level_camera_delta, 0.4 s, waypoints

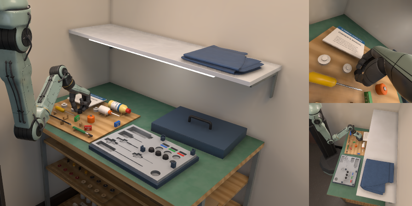R -355 787 1669, 0 100 -1, 74 1 68, 17, tips 20 37 148, 31 73 149, 8 73 149, -14 49 76. Base. Camera 1625, 3 40 92, 100 -6 0

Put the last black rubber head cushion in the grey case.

R516450485500500500485t500508498i499496499m500496499r500501496 B500500500
